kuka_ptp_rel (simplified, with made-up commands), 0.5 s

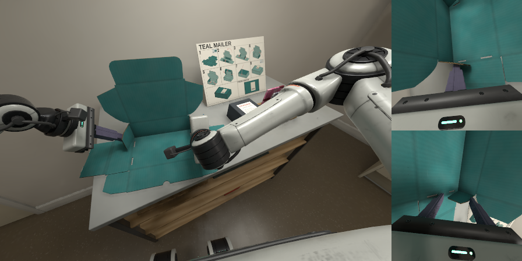R joints 99 23 -112 127 -145 88 23, 495 -70 51, 79 0 -62, 62 0 79, 82. L joints 88 65 -90 112 -92 53 -44, 518 205 45, 39 -41 -82, -92 -8 -39, 0. Torso joints 251. Base. Head -10 46. Camera 147 -14 421, 69 -12 -72, -17 -98 0

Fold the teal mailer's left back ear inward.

R: PTP_REL {A1 -0.01, A2 0.00, A3 -0.03, A4 0.05, A5 -0.04, A6 0.04, A7 0.04}
R: GRIP(83.5)
L: PTP_REL {A1 0.19, A2 -12.46, A3 -1.19, A4 3.89, A5 -21.59, A6 4.77, A7 22.51}
L: GRIP(1.3)
